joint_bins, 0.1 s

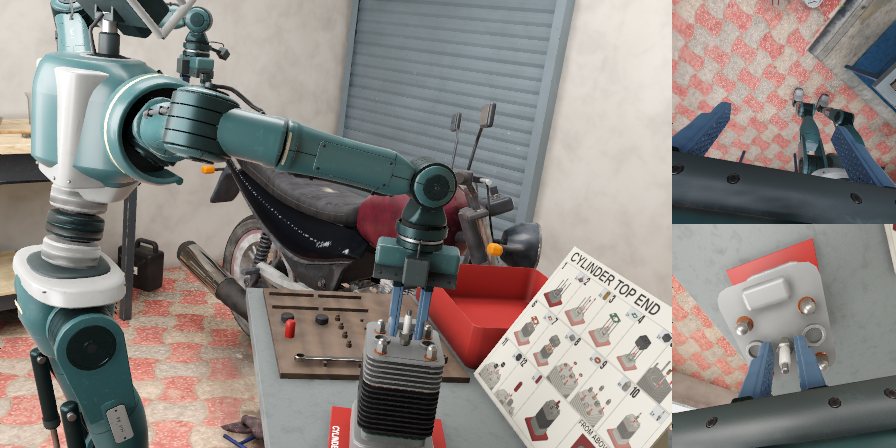R joints 54 110 -66 86 -77 80 108, 246 -661 206, 0 0 -100, 75 -66 0, 24. L joints -9 120 26 112 123 -92 32, 356 348 371, 0 0 -100, 0 -100 0, 110. Torso joints 485. Base. Camera -396 -1345 592, 57 78 -26, 82 -56 12

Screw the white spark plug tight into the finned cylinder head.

128 128 128 127 128 128 83 55 128 128 128 128 128 128 128 255 128 128 128 128
